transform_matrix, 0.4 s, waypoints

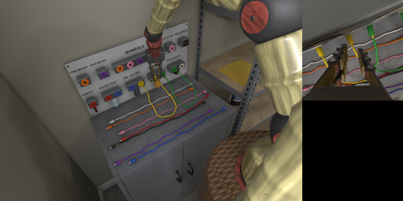R 754 39 180, 16 -2 -99, -20 -98 -1, 23. Base. Camera -45 309 781, 71 -19 -68, -36 -93 -11
matrix: 0.967 -0.199 0.158 0.754 -0.198 -0.980 -0.021 0.039 0.159 -0.011 -0.987 0.180; gripper: 0.023
base: 0.000 0.000 0.000

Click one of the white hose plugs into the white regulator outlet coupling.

matrix: 0.786 -0.602 0.138 0.763 -0.596 -0.798 -0.085 -0.071 0.161 -0.016 -0.987 0.178
